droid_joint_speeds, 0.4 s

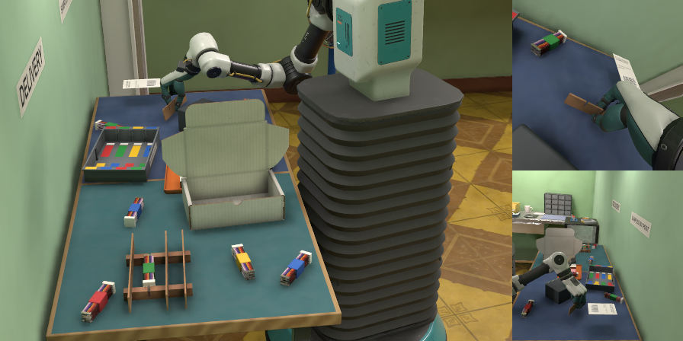R joints 5 31 115 2 -92 54, 431 -424 29, 0 0 -100, 68 -73 0, 0, tips 13 39 123, 17 51 125, 6 52 124, -10 40 61, -21 38 54. Torso joints 299. Base. Camera 953 1617 881, -32 -83 -46, -93 36 -1

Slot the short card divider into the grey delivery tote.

[0.58, -0.28, -0.10, 0.26, -0.39, -0.95, 1.00, 0.000, 0.000, 0.000, 0.000, 0.000, 0.000, 0.000, 0.000, 0.000, 0.000, 0.000, 0.000, 0.000, 0.000, 0.000, 0.000, 0.000, 0.000, 0.000]
